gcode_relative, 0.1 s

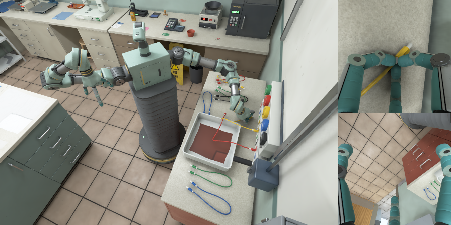R 218 -344 440, 0 0 -100, 57 82 0, 142, tips 0 -82 147, 71 41 147, -71 41 147. L 522 547 9, 10 57 -81, 14 80 58, 5, tips 0 14 130, 8 -2 133, -9 -2 133. Base. Camera 1023 -222 1132, -58 19 -79, 41 91 -8

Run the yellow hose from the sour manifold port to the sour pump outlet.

T2 G91 G1 X0.0 Y0.7 Z9.4 A3.9 B-0.6 C0.3 S0.0
